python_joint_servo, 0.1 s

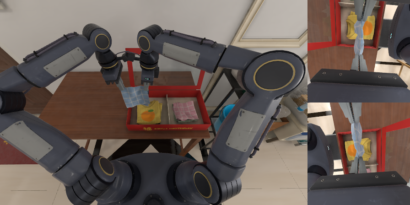R joints -14 35 40 80 -30 84 -33, 420 38 249, 0 12 -99, 100 0 0, 3. L joints 37 35 85 92 -44 96 -41, 419 152 252, 0 -12 -99, -100 0 0, 2. Torso joints 426. Base. Head 0 54. Camera 45 1 650, 58 0 -81, 0 -100 0
right.servo_j([-0.245, 0.609, 0.691, 1.400, -0.522, 1.458, -0.579])
right.gripper.move(0.003)
left.servo_j([0.653, 0.610, 1.475, 1.602, -0.762, 1.668, -0.718])
left.gripper.move(0.002)
torso.move(0.426)
base.move(0.000, 0.000, 0.000)
head.move(0.001, 0.948)

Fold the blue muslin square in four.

right.servo_j([-0.220, 0.593, 0.692, 1.414, -0.516, 1.454, -0.600])
right.gripper.move(0.000)
left.servo_j([0.609, 0.619, 1.452, 1.594, -0.766, 1.663, -0.696])
left.gripper.move(0.000)
head.move(0.003, 0.948)
